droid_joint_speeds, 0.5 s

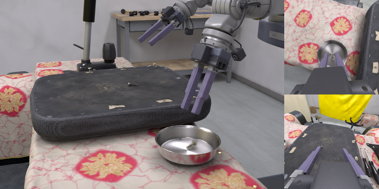R joints -14 37 42 -6 -34 10, 709 -17 201, 82 15 -56, 15 -99 -3, 74. L joints 19 110 110 0 -64 0, 733 408 119, 41 14 -90, 33 -94 0, 24. Torso joints 705. Camera 1019 1029 378, -25 -91 -32, -96 27 -1

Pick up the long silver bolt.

[-0.16, 0.088, 0.088, -0.23, -0.58, 0.58, 0.72, 0.00, 0.000, 0.000, 0.00, 0.00, 0.00, 0.70, 0.000]
